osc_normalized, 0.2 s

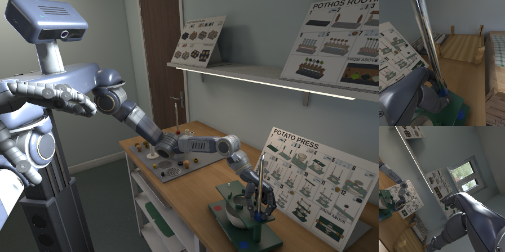R 321 -359 539, 67 23 -71, 36 73 58, 96, tips 15 -12 123, 21 106 124, 4 106 125, -13 107 122, -28 104 102. L 644 -9 131, -6 -46 -89, -99 12 1, 17, tips 21 -32 124, 24 -64 125, 5 -64 123, -10 -40 59, -21 -40 54. Base. Camera 568 -629 675, -19 91 -37, 98 18 -6

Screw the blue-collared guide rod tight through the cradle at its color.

[0.001, -0.004, -0.001, 0.000, 0.000, 0.000, -1.00, 0.000, 0.000, 0.000, 0.000, 0.000, 0.000, 0.000, 0.000, 0.000, 0.000, 0.000, 0.000, 0.000, 0.000, 0.000, 0.006, 0.002, 0.003, -0.005, -0.007, -0.348, 1.00, -0.001, -0.034, -0.027, -0.003, 0.011, -0.006, 0.002, 0.011, -0.006, 0.000, -0.003, -0.006, -0.002, -0.006, -0.008, 0.000, 0.000, 0.000]
